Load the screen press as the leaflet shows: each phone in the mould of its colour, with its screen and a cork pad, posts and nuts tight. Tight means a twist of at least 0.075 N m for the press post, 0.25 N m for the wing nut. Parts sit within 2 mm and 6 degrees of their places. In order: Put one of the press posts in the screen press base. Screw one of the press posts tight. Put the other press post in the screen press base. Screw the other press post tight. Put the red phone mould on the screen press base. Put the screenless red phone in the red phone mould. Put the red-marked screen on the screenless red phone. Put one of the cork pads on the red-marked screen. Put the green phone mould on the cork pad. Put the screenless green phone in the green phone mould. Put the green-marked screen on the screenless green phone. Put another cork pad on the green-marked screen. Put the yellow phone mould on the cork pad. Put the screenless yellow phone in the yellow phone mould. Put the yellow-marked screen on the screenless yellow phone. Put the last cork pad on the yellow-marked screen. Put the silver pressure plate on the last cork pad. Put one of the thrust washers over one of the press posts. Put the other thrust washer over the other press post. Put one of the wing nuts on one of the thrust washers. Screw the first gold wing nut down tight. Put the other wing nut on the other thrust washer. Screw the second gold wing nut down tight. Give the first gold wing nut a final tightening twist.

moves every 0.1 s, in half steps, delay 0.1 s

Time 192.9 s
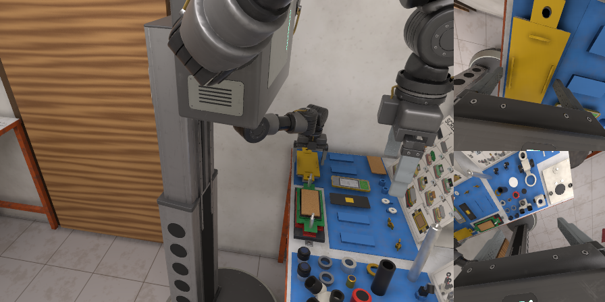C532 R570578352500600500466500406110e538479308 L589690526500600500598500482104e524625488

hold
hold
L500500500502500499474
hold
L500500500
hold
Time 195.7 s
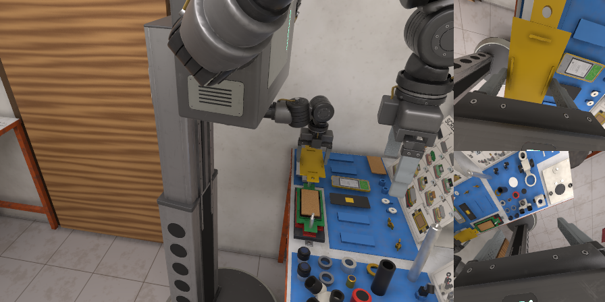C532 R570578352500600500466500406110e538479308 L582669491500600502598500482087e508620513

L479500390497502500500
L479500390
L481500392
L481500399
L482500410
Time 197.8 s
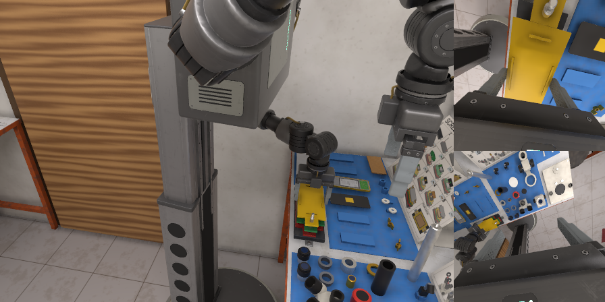C532 R570578352500600500466500406110e538479308 L575681455500600500598500480087e525624515

L500502500
L500502500500500500511
hold
hold
hold
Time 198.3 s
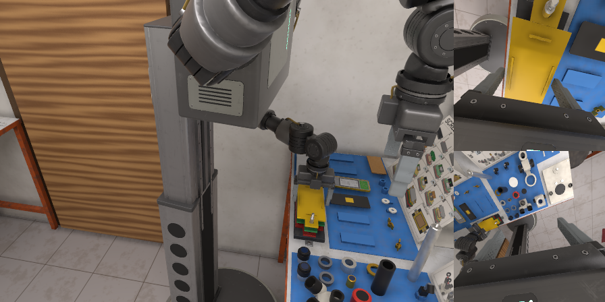C532 R570578352500600500466500406110e538479308 L575682455500600500598500480098e525624515

hold
hold
L498482501
L500470500
L504474499500502500500
L512490499500508500481
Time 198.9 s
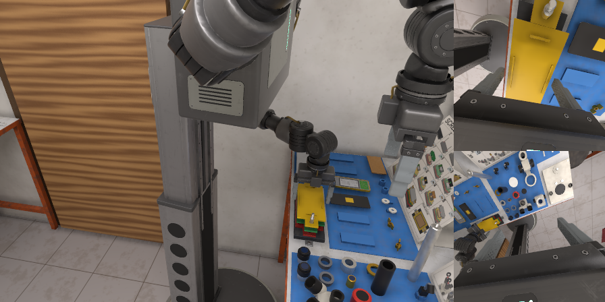C532 R570578352500600500466500406110e538479308 L575678455500600500598500480098e525624514

L536498501500526500500
L564500504500546500500
L594500524500568500500e512510426
L609502548500584500500e521510421
L612506571500594500500
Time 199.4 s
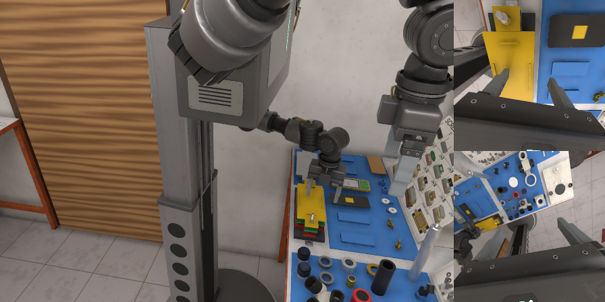C532 R570578352500600500466500406110e538479308 L590678458500600500584500446079e527626501

L605512586500598500500
L596522598502598499500
L591530607502598499500
L580534605502590499500
L570534600502582499500
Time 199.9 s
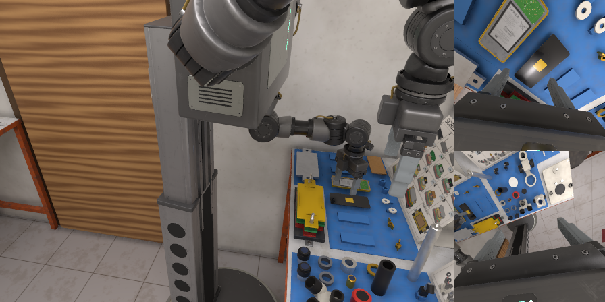C532 R570578352500600500466500406110e538480308 L614683480500600499516499401079e541627492

L552528576502562499500
L533518550502542499500
L515508524500520500500
hold
L500498500
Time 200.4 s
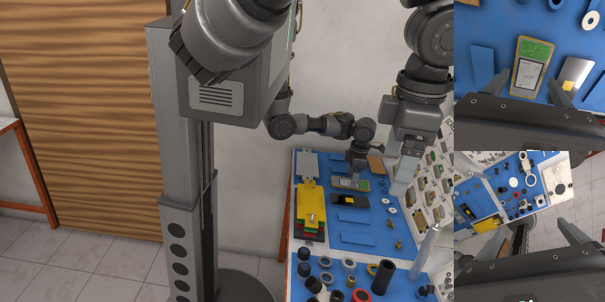C532 R571578353500600500466500406110e538480308 L624688494499600500476499403079e549627496

hold
hold
L500510500
L498518501502500499500
L498520501
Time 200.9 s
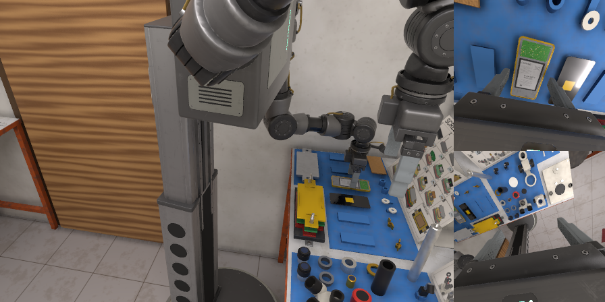C532 R570578352500600500466500406110e538480308 L624689494500600500476500403079e549627497

L498516501
L500510500
L500508500
hold
L500502500
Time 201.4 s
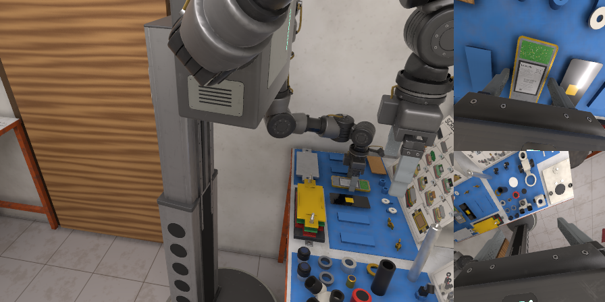C532 R570578352500600500466500406110e538480308 L624692494500600500476500403079e549627500

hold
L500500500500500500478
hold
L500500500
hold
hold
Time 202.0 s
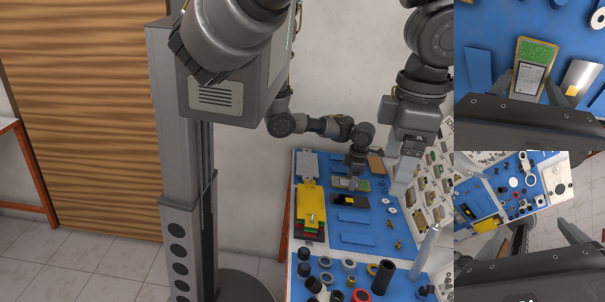C532 R570578352500600500466500406110e538480308 L624693494500600500476500403066e549627500

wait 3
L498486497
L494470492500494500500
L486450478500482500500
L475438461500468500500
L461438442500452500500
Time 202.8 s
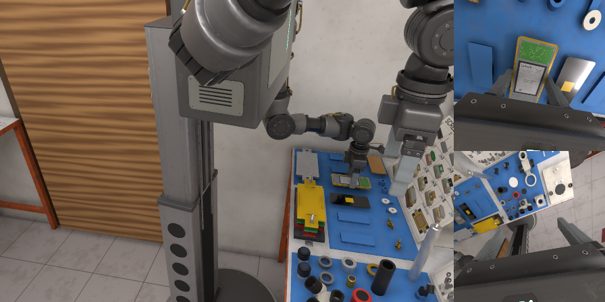C532 R571578353500600500466500406110e538480308 L622686491500600500484500401067e545627493

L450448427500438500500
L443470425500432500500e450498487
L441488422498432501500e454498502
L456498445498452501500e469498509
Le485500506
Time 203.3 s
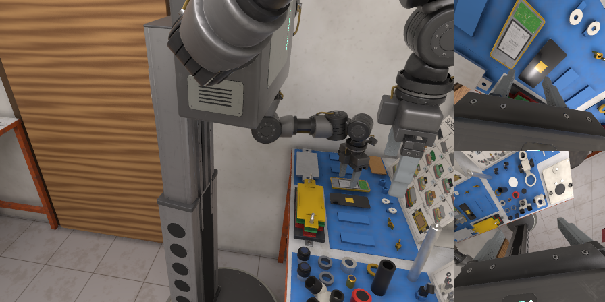C532 R570578352500600500466500406110e538479308 L609677474500600500536500407057e534627491

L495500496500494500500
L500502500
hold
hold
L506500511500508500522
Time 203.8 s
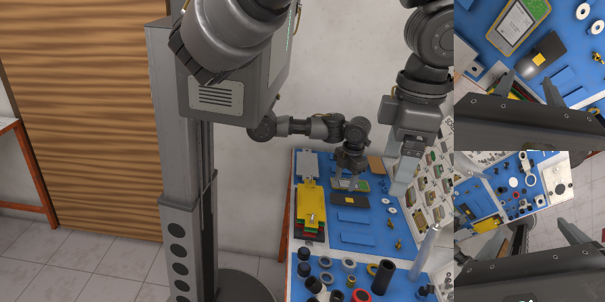C532 R570578352500600500466500406110e538479308 L608677472500600500541500409057e534627491

L515504524500518500500
L532516546500536500500
L547530565500552500500
L554540575500560500500
L553544573500560500500
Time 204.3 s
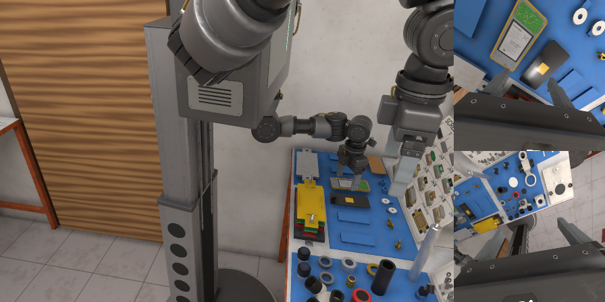C532 R570578352500600500466500406110e538479308 L615681482500600500514500401079e540627491

L542538559500548500500
L528526537500530500500
L512512516500514500500
L505504506
L498500501
